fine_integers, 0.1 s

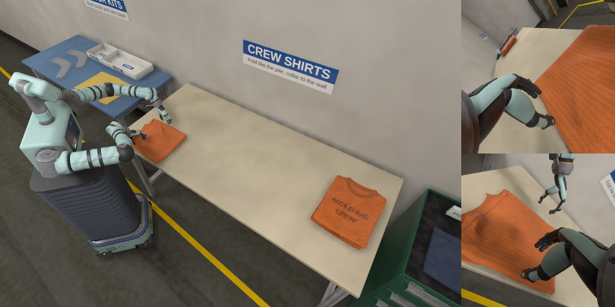R 357 117 108, 0 0 -100, 89 46 0, 50, tips 13 8 105, 18 70 106, 4 71 105. L 533 264 100, 0 0 -100, -65 76 0, 50, tips 13 -8 104, 18 -70 105, 4 -71 105. Base. Camera 698 -1112 1317, 12 63 -77, 97 -23 -3
35656,11677,10784,-16347,-26794,-25,4983,1276,814,10466,1766,7015,10555,363,7098,10532,53304,26391,10016,10878,-29462,3,4990,1277,-796,10446,1761,-7020,10541,364,-7071,10517,0,0,0

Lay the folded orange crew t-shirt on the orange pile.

36610,10590,10719,-18010,-25701,-2,5010,1288,781,10467,1770,7003,10551,364,7105,10527,54510,24940,9955,10887,-29496,23,5017,1291,-761,10446,1757,-7041,10542,363,-7084,10515,-13,15,0
